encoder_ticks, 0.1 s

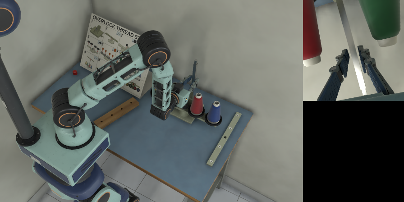R joints 42 52 6 127 141 73 -3, 580 -199 950, 97 2 -24, -2 100 0, 25. Torso joints 397. Base. Camera -438 -670 2083, 54 37 -75, 56 -83 -1
2523,2642,2112,3494,3658,2876,2016,25,397,0,0,2048

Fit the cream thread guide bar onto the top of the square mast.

2530,2636,2107,3511,3648,2887,2013,25,397,0,0,2048
